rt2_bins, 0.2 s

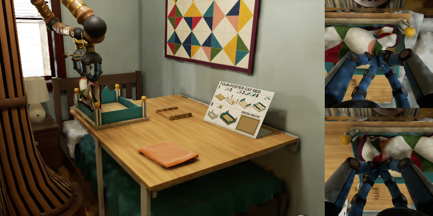R 391 -111 296, 7 0 -100, 71 71 5, 3, tips 0 -13 176, 14 0 175, 4 9 173, -8 -2 173. L 393 101 297, 8 0 -100, -71 70 -6, 5, tips 0 14 175, 10 -4 172, -2 -11 174, -11 5 174. Base. Camera -201 -1852 645, 52 80 -29, 84 -54 2

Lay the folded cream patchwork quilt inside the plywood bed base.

0 132 127 114 126 123 128 255 128 128 128 128 128 128 128 128 128 128 128 128 132 128 114 129 124 128 255 128 128 128 128 128 128 128 128 128 128 128 128 128 128 128
